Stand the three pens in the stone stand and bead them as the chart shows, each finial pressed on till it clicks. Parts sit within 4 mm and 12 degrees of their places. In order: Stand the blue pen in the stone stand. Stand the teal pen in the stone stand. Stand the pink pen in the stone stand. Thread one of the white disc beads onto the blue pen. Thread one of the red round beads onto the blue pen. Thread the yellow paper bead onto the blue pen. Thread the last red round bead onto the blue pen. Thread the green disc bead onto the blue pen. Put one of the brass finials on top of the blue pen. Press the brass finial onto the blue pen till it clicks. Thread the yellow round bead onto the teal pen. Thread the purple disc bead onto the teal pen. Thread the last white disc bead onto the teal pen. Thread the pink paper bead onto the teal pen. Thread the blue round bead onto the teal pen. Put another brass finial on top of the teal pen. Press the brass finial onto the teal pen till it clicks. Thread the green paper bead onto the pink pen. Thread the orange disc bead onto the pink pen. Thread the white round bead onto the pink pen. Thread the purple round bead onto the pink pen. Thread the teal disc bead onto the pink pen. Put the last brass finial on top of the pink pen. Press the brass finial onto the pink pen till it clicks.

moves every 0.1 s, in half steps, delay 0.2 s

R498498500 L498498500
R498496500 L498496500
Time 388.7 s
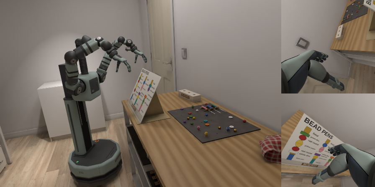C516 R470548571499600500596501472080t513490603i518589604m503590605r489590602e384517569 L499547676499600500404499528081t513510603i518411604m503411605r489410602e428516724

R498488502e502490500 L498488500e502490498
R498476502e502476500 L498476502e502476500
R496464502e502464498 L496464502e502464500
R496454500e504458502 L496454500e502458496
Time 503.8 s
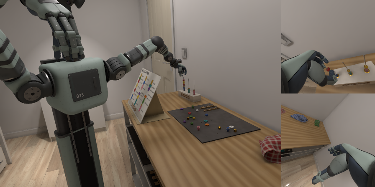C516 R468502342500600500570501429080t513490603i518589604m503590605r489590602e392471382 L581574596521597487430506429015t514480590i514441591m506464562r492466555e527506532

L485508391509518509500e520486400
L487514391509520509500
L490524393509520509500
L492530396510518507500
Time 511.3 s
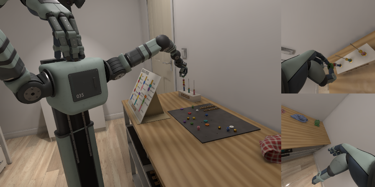C516 R469502342500600501570501429080t513490603i518589604m503590605r489590602e392470382 L579574596490599509429499430008t515476590i515448591m506463554r492464548e533506518

L501514538503494499500
L502514516
hold
hold
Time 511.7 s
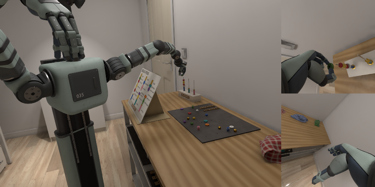C516 R468502342500600500570501429080t513490603i518589604m503590605r489590602e392470382 L580576611489599509435500424008t515476590i515448591m506463554r492464548e529512533

L496498500
hold
hold
hold
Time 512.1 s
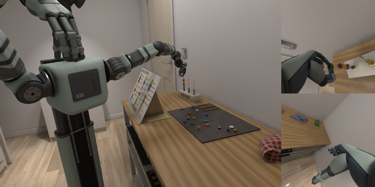C516 R469502342499600501570501429080t513490603i518589604m503590605r489590602e392471382 L580577612489599510435500424008t515476590i515448591m506463554r492464548e529513533

L495498498
hold
hold
hold
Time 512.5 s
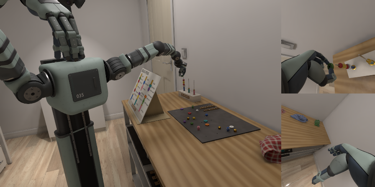C516 R469502342500600501570501429080t513490603i518589604m503590605r489590602e392470382 L580577612489599510435500424008t515476590i515448591m506463554r492464548e529513533

L502498496495500502500
L503498493492500503500
L503498493491500505500
L505498493493500506500
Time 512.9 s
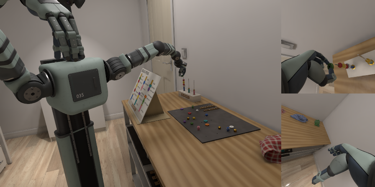C516 R469502342500600501570501429080t513490603i518589604m503590605r489590602e392470382 L580577611489599508435499424008t515476590i515448591m506463554r492464548e528513534

L502502495494500504500
L500504496
L499506497
L498506499
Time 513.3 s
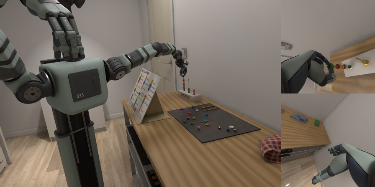C516 R469502342500600501570501429080t513490603i518589604m503590605r489590602e392470382 L582577609485599503435492424008t515476590i515448591m506463554r492464548e526515538

L497506501
L496508500
L496514498
L498518499
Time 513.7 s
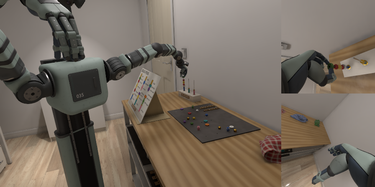C516 R469502342500600501570501429080t513490603i518589604m503590605r489590602e392470382 L582579609485599502435492424008t515476590i515448591m506463554r492464548e526516538

L497512501
hold
hold
Lt499497499i500503499
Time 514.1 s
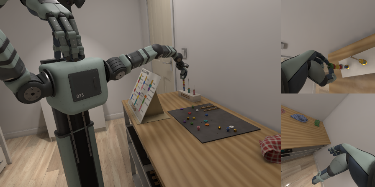C516 R469502342499600501570501429080t513490603i518589604m503590605r489590602e392470382 L582582609485599502435492424008t515476590i515448591m506463554r492464548e527518538

Lt500499500i500501500
Lt500501500i500499500
hold
Lt500502500i500499500
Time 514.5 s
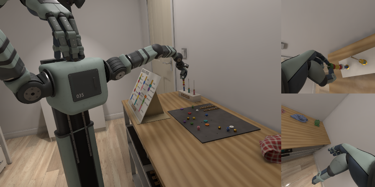C516 R469502342500600501570501429080t513490603i518589604m503590605r489590602e392470382 L582582609485599502435492424008t514476590i515448592m506463554r492464548e527518538

Li500498500
Lt500503500i500496500
Lt500503500i500495500m500501504r500501503
Lt500502500i499496500m500500505r500502505
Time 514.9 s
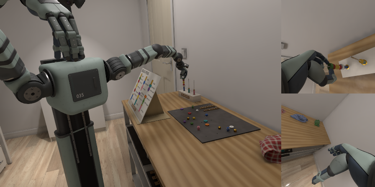C516 R469502342500600501570501429080t513490603i518589604m503590605r489590602e392470382 L582582609485599502435492424010t514477590i515446592m506463554r492464548e527518538

Lm500500505r500502505
Lm500500504r500501504
hold
L496494498r500500502
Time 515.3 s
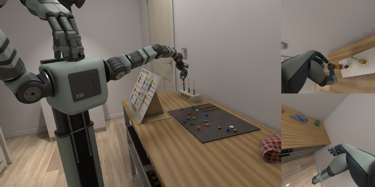C516 R469502342500600501570501429080t513490603i518589604m503590605r489590602e392470382 L582582609485599502435492424015t514480590i514441592m506463559r492466552e527518538

L496472498
L496452494
L492458464499494497500m499500501e520468454
L484476432499488497500e541466407
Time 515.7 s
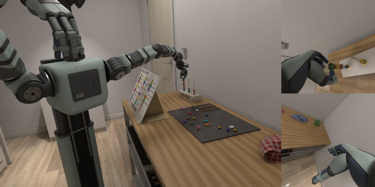C516 R469502342499600501570501429080t513490603i518589604m503590605r489590602e392470382 L582580609485599502435492424015t514480590i514441592m506463562r492466555e527516538

L484486408500486496500
L482494392498484495500
L478500387498482495500
L476504391500482496500
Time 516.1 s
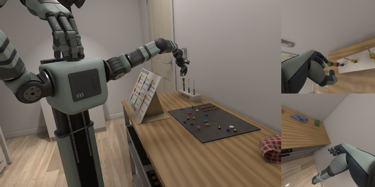C516 R469502342499600501570501429080t513490603i518589604m503590605r489590602e392470382 L580574594488599501441494419015t514480590i514441592m505464562r492466555e535507514

L475510393500484496500
L476516391498482495500e493502383
L476524391498482495500
L477530394500482496500
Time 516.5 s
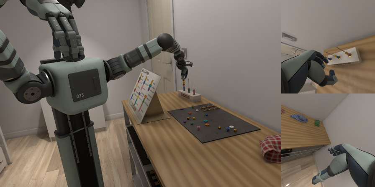C516 R468502342500600500570501429080t513490603i518589604m503590605r489590602e392470382 L576575570493600500452496413015t514480590i514441592m505464562r492466555e535504488

L477536394500482496500
L476538395498484495500
L477540398498484495500
L477540398500482496500e458522416
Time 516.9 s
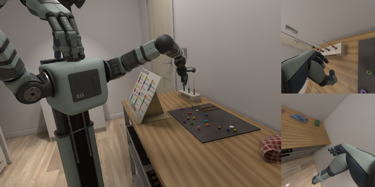C516 R469502342499600501570501429080t513490603i518589604m503590605r489590602e392470382 L572581549496600499462498407015t514480590i514441592m505464562r492466555e531506471

L477542398500482496500e455528419
L476542395500484496500
L476542395498484495500
L477540398498482495500
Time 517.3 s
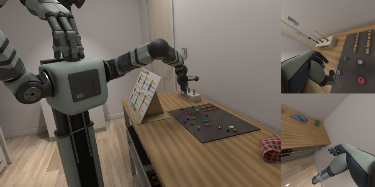C516 R468502342500600500570501429080t513490603i518589604m503590605r489590602e392470382 L568590527501600499474499403015t514480590i514441592m505464562r492466555e522511453

L480542408500484496500
L484548418500486496500
L488548444500490496500
L492542473e494530489
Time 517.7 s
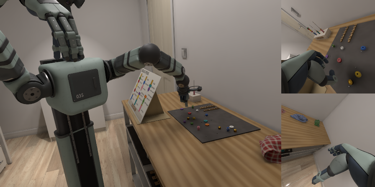C516 R468502342500600501570501429080t513490603i518589604m503590605r489590602e392470382 L564599505505600499486500401015t514480590i514441592m505464562r492466555e511514441

L497526492e502522496
Le504510502
L499500502
hold
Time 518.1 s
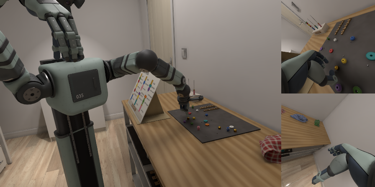C516 R468502341500600501570501429080t513490603i518589604m503590605r489590602e392471382 L562608497507600500490500400015t514480590i514441592m505464562r492466555e509519438

hold
hold
hold
L501498503
hold
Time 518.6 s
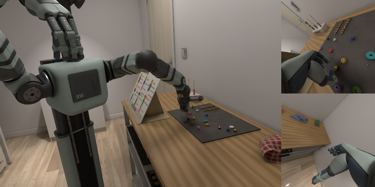C516 R468502341500600501570501429080t513490603i518589604m503590605r489590602e392471382 L562608497507600499490500400015t514480590i514441592m505464562r492466555e509519438

hold
L499502502
L504512502t500496500i500504500
L506522501t500498499i500502499m500500499
L504524500t500499500i500501500m501500500
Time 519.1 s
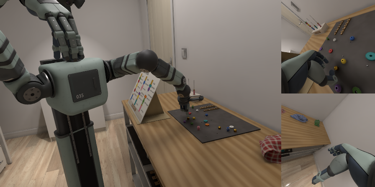C516 R468502342500600501570501429080t513490603i518589604m503590605r489590602e392471382 L563608497507600499490500400015t514480590i514441592m505464562r492466555e509519438

L502522501t500501500i500501500
L500520500t500499499i500503499m500500499r500500499
L499516502t500500501i500501500m499500500r499500500
L499510502t500500501
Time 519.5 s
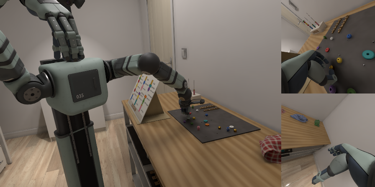C516 R469502342500600501570501429080t513490603i518589604m503590605r489590602e392471382 L564613497507600499490500400012t514478590i514443591m506464562r492466555e511523439

Lt500497500i500503500m500500499r500500499
Lt500499500i500500501m500500501r501500500
L497498501t500499500
Lt500499500i500501500r500500501
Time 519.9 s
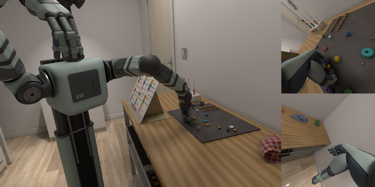C516 R468502342500600501570501429080t513490603i518589604m503590605r489590602e392471382 L564616497507600499490500400009t514477590i515445591m505464561r491466555e512524439

Lt500496500i500506500
hold
Lt500496500i501506500
Li501506500
Lt500502500i500502499
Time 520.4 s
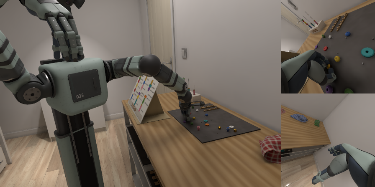C516 R468502342500600501570501429080t513490603i518589604m503590605r489590602e392471382 L564616497507600499490500400005t514474591i515449592m505464563r492466556e512524439

Lt501499498i501503497m500500498r500500498
Li501503497m500500497
Lt501495498i501504498r500500497
Lm501500497
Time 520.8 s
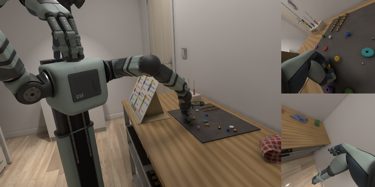C516 R468502342500600501570501429080t513490603i518589604m503590605r489590602e392471382 L564616497507600499490500400004t514474591i515451592m505464562r492466555e512524439

Lt500496499r500500498
Lm500500497r500500498
Lr500500498
L499498502
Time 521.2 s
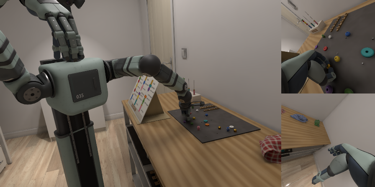C516 R468502342500600501570501429080t513490603i518589604m503590605r489590602e392471382 L564616497507600499490500400003t515473590i516452592m506464558r492466552e512524439

L499490502m500500498r500499498
L499480502
L498464504
L501448512m500499499r500499499e492472499
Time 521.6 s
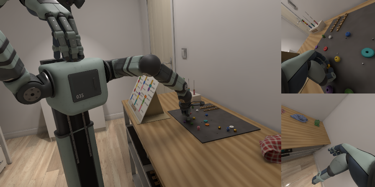C516 R468502342500600501570501429080t513490603i518589604m503590605r489590602e392471382 L564615497507600499490500400003t515473590i516452592m505464556r492466550e512524439

L505440539500504500500e503472508
L509440569500512500500e519474521
L513444593500516500500e536478538
L516450603500516500500e543482545
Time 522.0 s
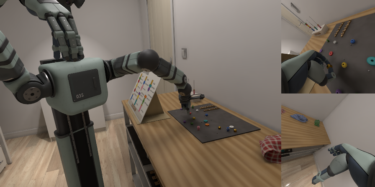C516 R468502341500600501570501429080t513490603i518589604m503590605r489590602e392470382 L565605500507600499489500401003t515473590i516452592m505463554r492465548e511518439

L515452605500516500500e546480553
L515454605500516500500e548480560
L513452604501516498500
L514452602501516498500
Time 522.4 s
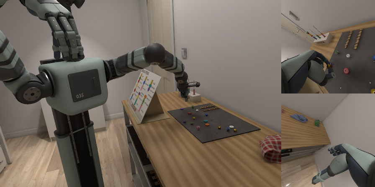C516 R469502342500600501570501429080t513490603i518589604m503590605r489590602e392470382 L568593524506600498476500403003t515473590i516452592m505463554r492464548e523512453

L513450604500516500500
L512452606500516500500
L515454605501516498500e529482592
L515458605501518498500e524488594
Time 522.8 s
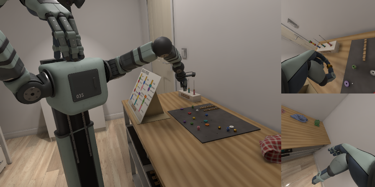C516 R468502342500600501570501429080t513490603i518589604m503590605r489590602e392470382 L571584543506600497466499406003t515473590i516452592m505463554r492464548e529507466

L512464606500518500500
L513470609500516500500
L514478611501516498500
L512486610501516498500
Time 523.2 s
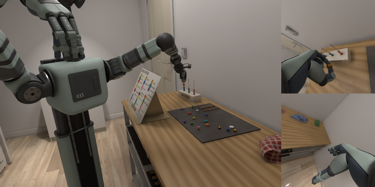C516 R469502342500600501570501429080t513490603i518589604m503590605r489590602e392470382 L574576566506600496454499411003t515473590i516452592m505463554r492464548e534503487

L512492612501516498500
L512496610501516498500
L511496603501514498500
L510498590501512498500
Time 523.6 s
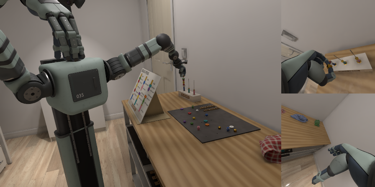C516 R469502342500600501570501429080t513490603i518589604m503590605r489590602e392470382 L578573591505600496444499417003t515473590i516452592m505463554r492464548e534505514

L506508560500510500500
L504514530
L501508512503502499500
L499500502
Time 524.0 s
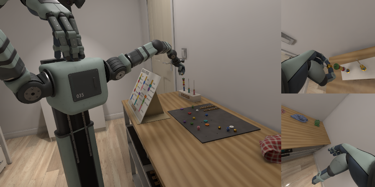C516 R469502342500600500570501429080t513490603i518589604m503590605r489590602e392471382 L580575610504600494436498423003t515473590i516452592m505463554r492464548e526512537

hold
hold
hold
hold
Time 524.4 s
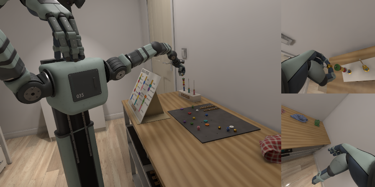C516 R469502341499600501570501429080t513490603i518589604m503590605r489590602e392471382 L581576611504600496436499424003t515473590i516452592m505463554r492464548e525514539

L496498500
L494496499
hold
hold
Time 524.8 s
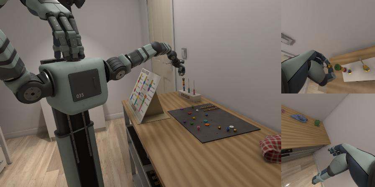C516 R469502342500600500570501429080t513490603i518589604m503590605r489590602e392471382 L580576611505600495436499423003t515473590i516452592m505463554r492464548e525514539

hold
L504502495502500501500
L509508489501500503500
L507510488501500503500
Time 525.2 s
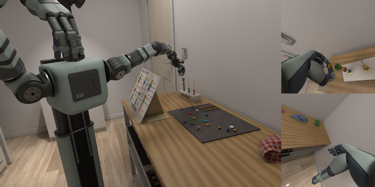C516 R469502342500600501570501429080t513490603i518589604m503590605r489590602e392471382 L580576611505600496436500423003t515473590i516452592m505463554r492464548e525514539

L502508495
L498506499
L496506500
L496506500
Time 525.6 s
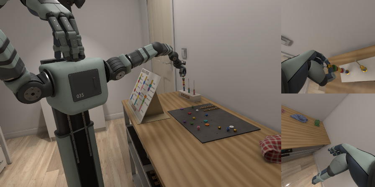C516 R469502342499600501570501429080t513490603i518589604m503590605r489590602e392471382 L582578609503600497436499423003t515473590i516452592m505463554r492464548e527515537

L498508499
L502504501
L504500502
L504498502
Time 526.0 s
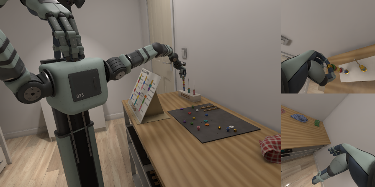C516 R469502342500600501570501429080t513490603i518589604m503590605r489590602e392471382 L582580609503600496436499423003t515473590i516452592m505463554r492464548e527515537

L502498501
Lt501496498i500504499
L498498499
hold
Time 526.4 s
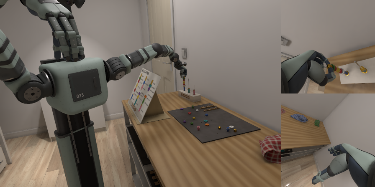C516 R469502342500600501570501429080t513490603i518589604m503590605r489590602e392471382 L584580610503600496436499423003t515473590i516452592m505463554r492464548e526516539

hold
hold
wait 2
L498498499
hold
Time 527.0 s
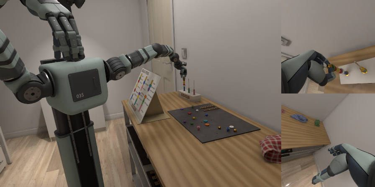C516 R469502342500600501570501429080t513490603i518589604m503590605r489590602e392471382 L584580610503600496436499423003t515473590i515452592m505463554r492464548e526516539

L496498498
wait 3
Lt500498500i500502499
Lt499500500i500501500
Lt500501500i500499500
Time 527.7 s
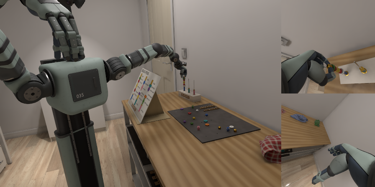C516 R469502342500600501570501429080t513490603i518589604m503590605r489590602e392471382 L584580609503600496436499423003t515473590i515452592m505463554r492464548e526516538

hold
Lt501501500i500499500
Lt500502500i500499500
Lt500503500i500497499
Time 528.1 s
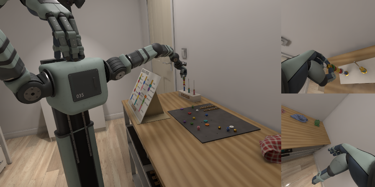C516 R469502342500600501570501429080t513490603i518589604m503590605r489590602e392471382 L584580609503600496436499423005t515474590i515450593m505463554r492464548e526516538

hold
Lt499500500i499496499m500501504r500501503
Li499498500m500500505r500501505
Lt500498500i500499500m500500505
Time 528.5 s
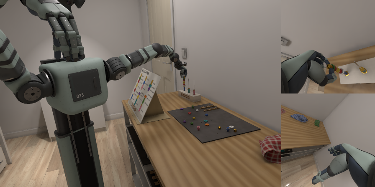C516 R469502342500600501570501429080t513490603i518589604m503590605r489590602e392471382 L584580609503600496436499423009t515477590i515448592m505463554r492464548e526516538

Lm500500504r500501504
L498490499502500501500m500500503
L498476499504502502500m500500502
L494470499505502504500t500500501r500500501
